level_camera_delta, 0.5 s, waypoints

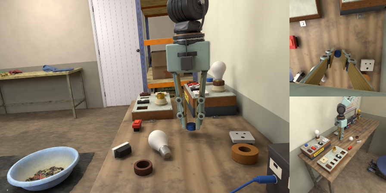R 126 246 607, 0 100 0, 95 0 -32, 27. Base. Camera 294, -2 25 97, 100 9 0

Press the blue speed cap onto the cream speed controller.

R481444613500499500491 B500500500
